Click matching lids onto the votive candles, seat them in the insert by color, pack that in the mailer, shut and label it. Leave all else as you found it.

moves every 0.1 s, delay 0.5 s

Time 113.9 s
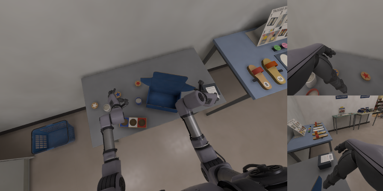C569 R593673321517577561595504469096t515488623i526605624m505606625r484606622l460602603e575652222 L458704329528577557580514442096t515512623i526395624m505394625r484394622l460398603e467651208

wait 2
Lr501511501l500502501
Lr504542494l505524507
Lr505563467l511553495
Lr503549448l512560467
Lr501521458l507537454
Lr500503480l501509467
Lr500501493l499498485
Lr500500495l500499494
R498495502501498498500 L495505498501500502500t500497501i500503501m500504500
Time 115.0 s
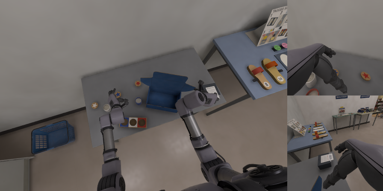C569 R593673321517577561595504469096t515488623i526605624m505606625r484606622l460602603e575652222 L458704329528577557580514442096t515512623i526395624m505394625r489451602l469441605e467651207

R494488504502494495500 L486513494502499506500t500493501i499507501m500507500
R488480506502490491500 L477522487504501511500t500490501i499510501m500510500l500500499
R485474508503488489500 L472529481506504513500t500489500i499510500m500510500
R484470510504486487500 L471531477508508513500t500490500i499509500m500511500
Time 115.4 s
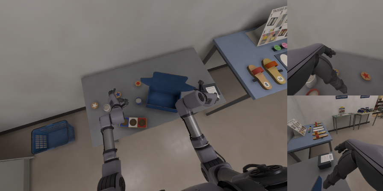C569 R593673321517577561595504469096t515488623i526605624m505606625r484606622l460602603e575652222 L458704329528577557580514442096t515512623i526395624m505394625r489461569l473462562e467651208

R484469510505485487500 L473527476510511512500t500494501i500502500m500503500r500500499
R484470510505485487500 L475518478510512511500t501481500i499509500m500510499r500500497l500500498
R483470510504486487500 L476509481509513509500t500498500i500501500m500502500r500499500l500501500
R483470510504486487500 L476501486508514509500t500496500i500502500m500504500r500500501l500500501
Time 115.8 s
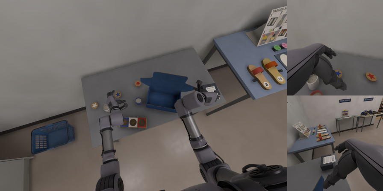C569 R590667323517575564598496478096t515488623i526605624m505606625r484606622l460602603e571653221 L451710326521577560578524442085t515503624i525404626m505403625r489460566l473462560e462652205

R483470510505485487500 L476497490506515509500t499508499i500498499m500498500l500500501
R483469510505485487500 L474495491504516509500
R482469510504486487500 L474494493501516509500i500499500m500498500
R481467511504485487500 L472492496498516510500t500501500
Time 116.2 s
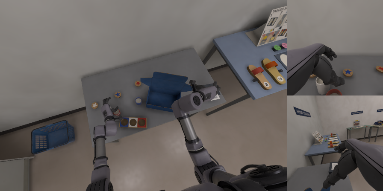C569 R583654328516567572598479498096t515488623i526605624m505606625r484606622l460602603e566653218 L440720317518572567563544436060t516488625i524413626m505413625r489460564l473462559e451652200

R481467511505485487500 L470490499496515510500
R481466511505485487500 L471486502495515510500
R480468510504485488500 L474483505493514510500
R479467510504485487500 L477480509492514511500
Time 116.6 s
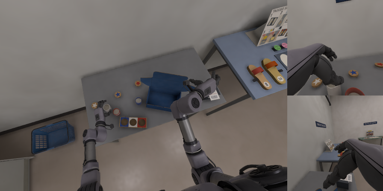C569 R576641332513560579590460516096t515488623i526605624m505606625r484606622l460602603e563653217 L430719312524569568541556428067t515494624i524412625m505412625r489460566l473463560e442652198

R480467510505485487500 L481479511491513511500
R480467511505485487500 L483476513490513510500
R479467510504485487500 L486473515489512510500
R478469510504485487500 L488471517489511510500
